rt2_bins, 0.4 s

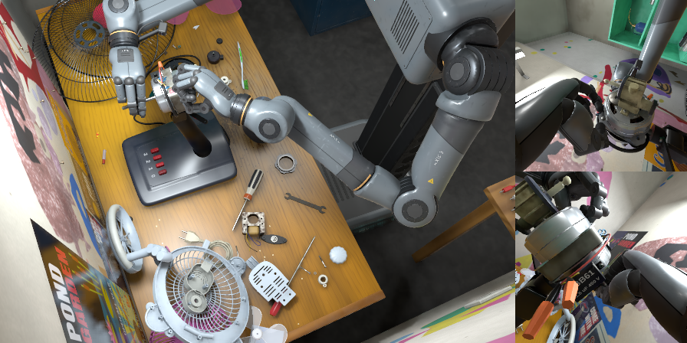R 709 -13 378, 18 61 -77, 8 77 63, 0, tips 16 48 121, 24 54 126, 6 49 123, -14 43 56. L 620 12 440, 78 -32 -53, -20 68 -71, 8, tips 15 -29 107, 25 -64 109, 6 -44 74, -13 -40 67. Base. Camera 676 587 1384, -16 -35 -93, -94 33 4

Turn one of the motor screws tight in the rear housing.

0 128 128 128 128 128 128 255 128 128 128 128 128 128 128 128 128 128 128 128 128 130 129 68 139 130 242 128 127 128 128 131 127 128 128 128 128 128 128 128 128 128
